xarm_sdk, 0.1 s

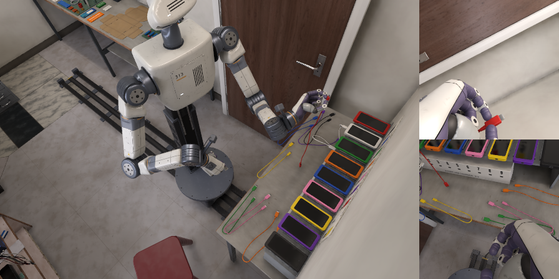R 365 -64 1060, -51 44 -74, 86 21 -46, 11, tips 17 29 107, 17 66 108, 6 43 74, -10 40 66, -22 39 60. L 552 337 1315, 69 68 24, 70 -71 0, 1, tips 19 -34 107, 19 -57 108, 6 -44 65, -10 -43 58, -22 -41 52. Base. Camera 863 -348 2104, -49 25 -84, 59 80 -10
right.set_servo_cartesian([364.9, -64.4, 1059.9, -147.9, -29.0, 86.6])
right.set_gripper_position(96)
right.move_thumb(17.4, 28.6, 106.5)
right.move_index(17.4, 65.5, 108.1)
right.move_middle(6.4, 43.4, 74.2)
right.move_ring(-9.9, 40.1, 66.2)
right.move_little(-21.5, 39.4, 59.7)
left.set_servo_cartesian([551.8, 336.8, 1314.6, -0.1, -76.0, -135.3])
left.set_gripper_position(13)
left.move_thumb(18.8, -34.1, 106.7)
left.move_index(18.7, -56.8, 108.3)
left.move_middle(6.2, -44.3, 64.8)
left.move_ring(-10.0, -42.7, 57.7)
left.move_little(-21.9, -40.7, 52.3)
base.move(0.0, 0.0, 0.0)

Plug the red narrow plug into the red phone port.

right.set_servo_cartesian([364.7, -64.2, 1059.7, -147.9, -29.0, 86.6])
right.set_gripper_position(99)
right.move_thumb(17.3, 28.6, 106.5)
right.move_index(17.8, 65.8, 108.2)
right.move_middle(6.4, 43.5, 74.6)
right.move_little(-21.4, 39.4, 59.8)
left.set_servo_cartesian([553.9, 350.1, 1287.3, 0.8, -77.1, -133.7])
left.set_gripper_position(1)
left.move_thumb(19.8, -37.8, 105.4)
left.move_index(19.4, -52.8, 106.3)
left.move_middle(6.2, -44.3, 64.9)
left.move_ring(-10.0, -42.8, 57.7)
left.move_little(-21.6, -40.6, 52.4)
base.move(0.1, 0.0, 0.0)
